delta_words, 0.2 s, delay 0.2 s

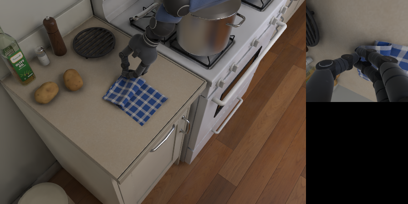R -95 807 686, -47 88 4, 67 39 -63, 0, tips 0 -7 176, 15 8 179, -15 1 177. Camera 1768, 0 83 56, 100 0 0

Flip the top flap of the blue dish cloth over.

R left 33 down 7 away 50 tipnear 5 cw 14 tipleft 1t500512494i500488494m500492496
